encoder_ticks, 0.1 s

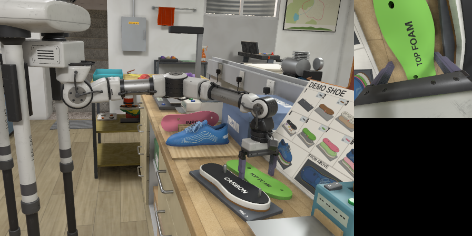R joints -20 95 97 65 -98 -85 23, 873 -135 13, 1 -1 -100, -92 -39 0, 106. Torso joints 686. Base. Camera 626 -1043 445, -2 96 -27, 100 4 4
1818,3127,3154,2786,938,1080,2306,106,686,0,0,2048

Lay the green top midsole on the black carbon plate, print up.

1816,3127,3156,2802,941,1082,2276,91,686,0,0,2048
